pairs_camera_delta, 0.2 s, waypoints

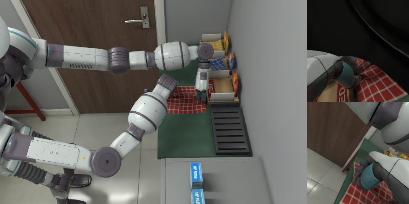R 64 -31 1436, 8 62 78, 4 -78 62, 0, tips 22 53 150, 30 70 153, 6 69 152. L 254 -31 1416, 8 63 78, 5 -78 62, 0, tips 22 -50 150, 31 -67 153, 6 -67 152. Base. Camera 1125, -8 -62 -78

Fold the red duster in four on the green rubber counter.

R: position x=+0 y=+1 z=+1 rotation rx=-0.1 ry=+0.0 rz=+0.0 thumb thumb_x=+3 thumb_y=+22 thumb_z=-9 index index_x=+0 index_y=-17 index_z=-7 middle middle_x=+1 middle_y=-6 middle_z=-3 | L: position x=+0 y=+0 z=+2 rotation rx=+0.2 ry=-0.1 rz=+0.0 thumb thumb_x=+3 thumb_y=-24 thumb_z=-11 index index_x=-2 index_y=+19 index_z=-8 middle middle_x=+0 middle_y=+6 middle_z=-2 | base forward=+0 left=+0 turn_left=+0.0
